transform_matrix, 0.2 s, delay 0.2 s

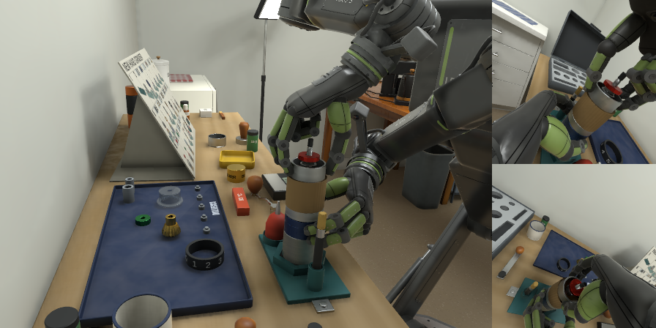R 522 25 165, 1 0 -100, 85 -52 1, 42, tips 15 19 124, 24 75 125, 6 76 125, -10 40 58, -21 40 53. L 520 25 73, 90 -22 -38, -24 -97 0, 47, tips 15 -16 124, 24 -77 125, 7 -78 125, -10 -42 56, -22 -42 51. Base. Camera 859 405 350, -49 -80 -35, -86 51 3
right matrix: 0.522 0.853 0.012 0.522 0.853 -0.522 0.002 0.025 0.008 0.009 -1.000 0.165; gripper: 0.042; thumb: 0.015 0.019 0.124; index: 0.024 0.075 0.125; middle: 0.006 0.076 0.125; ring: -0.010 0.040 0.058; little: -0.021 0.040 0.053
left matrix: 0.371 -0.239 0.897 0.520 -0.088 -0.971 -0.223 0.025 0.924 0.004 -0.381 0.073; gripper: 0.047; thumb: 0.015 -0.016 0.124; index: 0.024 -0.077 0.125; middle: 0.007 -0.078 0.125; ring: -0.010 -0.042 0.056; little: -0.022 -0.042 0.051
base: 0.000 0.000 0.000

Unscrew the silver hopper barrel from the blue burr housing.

right matrix: -0.325 0.946 0.006 0.520 0.946 0.325 0.001 0.025 -0.001 0.006 -1.000 0.165; gripper: 0.027; thumb: 0.016 0.038 0.120; index: 0.023 0.065 0.124; middle: 0.006 0.066 0.122; ring: -0.010 0.041 0.057; little: -0.021 0.041 0.052
left matrix: 0.374 -0.243 0.895 0.518 -0.092 -0.970 -0.225 0.024 0.923 0.001 -0.385 0.071; gripper: 0.032; thumb: 0.015 -0.047 0.116; index: 0.022 -0.060 0.121; middle: 0.006 -0.061 0.121; little: -0.021 -0.041 0.052
